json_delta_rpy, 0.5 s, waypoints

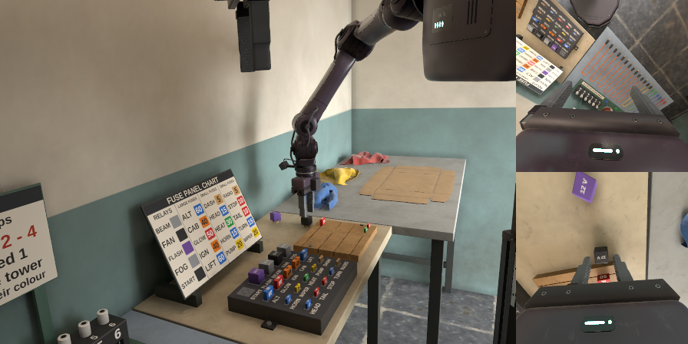R 250 -562 57, 0 0 -100, -70 -72 0, 42. L 499 115 515, 0 0 -100, 0 100 0, 110. Base. Camera 578 645 498, -14 -96 -24, -99 16 -5

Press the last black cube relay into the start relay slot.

{"right": {"position": {"x": 0.3, "y": 0.0, "z": -19.5}, "rotation": {"roll": 0.2, "pitch": -0.4, "yaw": 0.0}, "grip": 0.02}, "left": {"position": {"x": 0.1, "y": -0.1, "z": -0.1}}, "base": {"forward": 0.1, "left": 0.0, "turn_left": 0.0}}
